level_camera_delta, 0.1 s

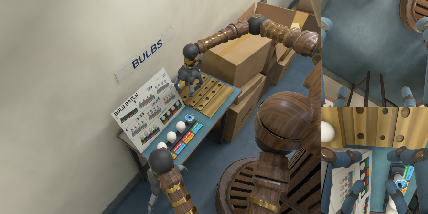R 52 1059 962, -7 100 -2, 13 -2 -99, 74, tips 0 -47 179, 47 0 179, 0 47 179, -47 0 179. L -75 958 315, 0 100 0, 67 0 75, 195, tips 0 110 179, 110 0 179, 0 -110 179, -110 0 179. Base. Camera 1219, -9 78 62, 99 11 0

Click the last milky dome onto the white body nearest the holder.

R506496550500498502499t500500500i500500500m500500500r500500500 L500500500500500500500 B500500500
